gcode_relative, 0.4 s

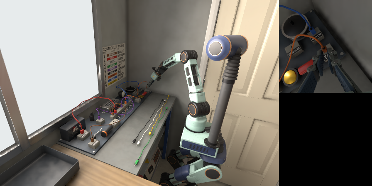R 534 -419 100, 54 -19 -82, -34 -94 -1, 12. Base. Camera 47 1017 678, 35 -85 -40, -92 -39 3

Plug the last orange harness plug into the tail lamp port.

G91 G1 X1.2 Y-0.5 Z-5.1 A-0.2 B-0.2 C0.0 S0.0
